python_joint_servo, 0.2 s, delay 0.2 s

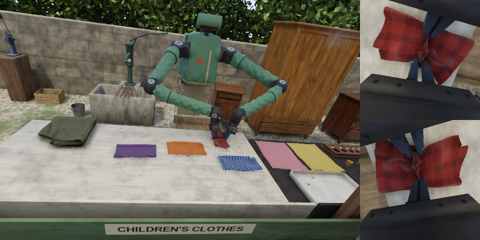R joints 65 26 -89 96 70 -70 -20, 730 55 816, 0 23 -97, 100 0 0, 3. L joints 72 42 -98 101 79 -62 -31, 734 131 816, 0 -23 -97, -100 0 0, 11. Torso joints 763. Base. Camera 1838 -406 1565, -86 14 -48, 9 99 12
right.servo_j([1.135, 0.458, -1.545, 1.673, 1.230, -1.227, -0.349])
right.gripper.move(0.003)
left.servo_j([1.265, 0.741, -1.714, 1.766, 1.385, -1.075, -0.535])
left.gripper.move(0.011)
torso.move(0.763)
base.move(0.000, 0.000, 0.000)

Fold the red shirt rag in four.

right.servo_j([1.143, 0.460, -1.540, 1.682, 1.237, -1.239, -0.344])
right.gripper.move(0.000)
left.servo_j([1.272, 0.747, -1.708, 1.778, 1.389, -1.085, -0.530])
left.gripper.move(0.005)
